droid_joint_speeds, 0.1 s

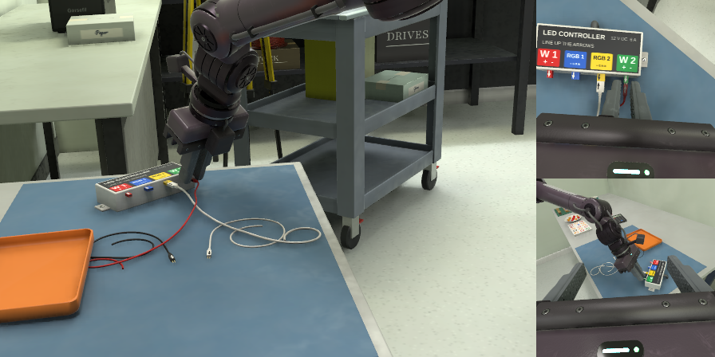R joints -6 52 13 117 -60 23 -132, 463 -181 296, 37 89 -26, 92 -40 -4, 110. L joints 62 25 -86 76 -43 -19 -103, 580 3 36, 33 -37 -87, -75 -66 0, 12. Torso joints 787. Camera 428 1053 400, 3 -94 -34, -100 -2 -4

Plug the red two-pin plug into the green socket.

[0.00, 0.00, 0.00, 0.01, 0.00, 0.00, 0.00, 0.00, 0.00, 0.01, 0.00, 0.01, 0.00, 0.00, 0.00, 1.00, 0.000]
